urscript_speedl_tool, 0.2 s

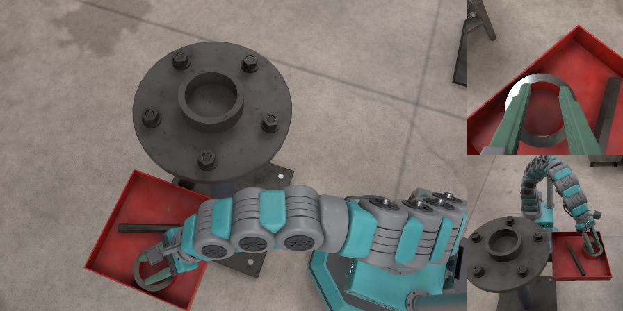R -183 834 89, -64 74 -21, -33 -2 94, 36. Camera 1666, -1 92 38, 100 1 0

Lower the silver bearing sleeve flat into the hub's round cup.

speedl(in_tool([-0.001, 0.010, 0.001, 0.00, 0.00, 0.00]), a=5)
rq_move(64)
